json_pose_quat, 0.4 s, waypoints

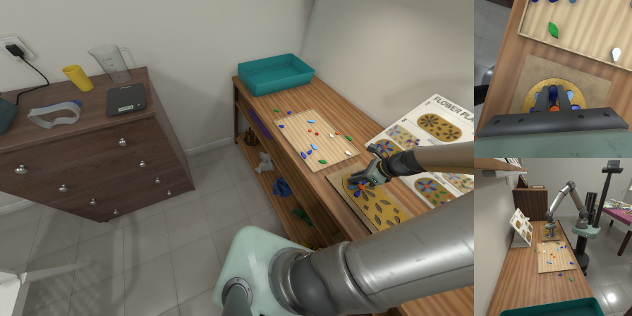R 471 -162 44, 12 29 -95, 93 -38 0, 18. Base. Camera -1 177 640, 52 21 -82, 38 -93 0
{"arm": {"position": [0.471, -0.162, 0.044], "rotation": [0.087, -0.819, -0.552, -0.132], "gripper": 0.018}, "base": [0.000, 0.000, 0.000]}

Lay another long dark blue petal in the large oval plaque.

{"arm": {"position": [0.472, -0.161, 0.038], "gripper": 0.014}}
